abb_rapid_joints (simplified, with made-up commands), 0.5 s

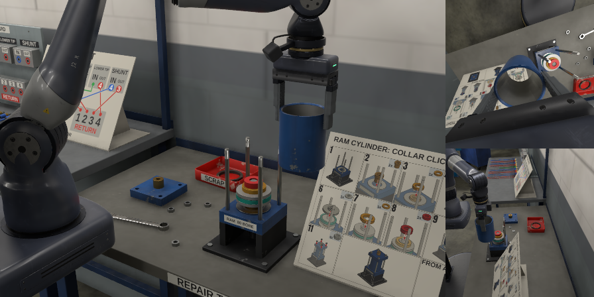R joints 54 35 61 0 84 -55, 360 -420 345, 0 0 -100, -1 100 0, 90. Torso joints 561. Base. Camera -528 -850 665, 77 53 -36, 57 -82 -2
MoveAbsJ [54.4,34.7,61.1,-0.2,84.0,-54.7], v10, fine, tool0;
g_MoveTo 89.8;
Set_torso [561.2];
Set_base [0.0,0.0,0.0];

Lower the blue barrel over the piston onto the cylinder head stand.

MoveAbsJ [42.6,25.4,72.8,0.0,81.9,-43.0], v300, fine, tool0;
g_MoveTo 76.0;
Set_base [0.0,0.2,0.0];
